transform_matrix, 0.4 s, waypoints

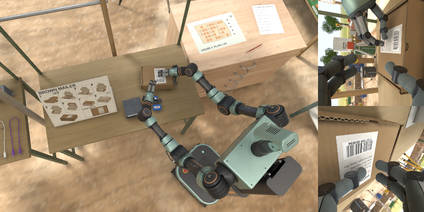R 751 -108 101, 64 43 -64, 27 65 71, 14, tips 0 -16 145, 12 15 146, -12 15 146. L 711 9 164, 50 -82 -28, -22 20 -96, 44, tips 0 31 146, 12 -30 147, -12 -30 147. Base. Camera 294 483 1601, 19 -26 -95, -70 -71 6
right matrix: -0.722 0.275 0.635 0.751 0.625 0.651 0.430 -0.108 -0.296 0.707 -0.642 0.101; gripper: 0.014; thumb: 0.000 -0.016 0.145; index: 0.012 0.015 0.146; middle: -0.012 0.015 0.146
left matrix: -0.835 -0.221 0.504 0.711 -0.544 0.196 -0.816 0.009 0.082 -0.955 -0.284 0.164; gripper: 0.044; thumb: 0.000 0.031 0.146; index: 0.012 -0.030 0.147; middle: -0.012 -0.030 0.147
base: 0.000 0.000 0.000

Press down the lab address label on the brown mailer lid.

right matrix: -0.718 0.280 0.637 0.722 0.632 0.647 0.427 -0.082 -0.293 0.709 -0.641 0.098; thumb: 0.000 -0.016 0.146; middle: -0.012 0.015 0.147
left matrix: -0.835 -0.221 0.504 0.710 -0.544 0.196 -0.816 0.010 0.081 -0.955 -0.284 0.165; thumb: 0.000 0.032 0.146; index: 0.012 -0.030 0.146
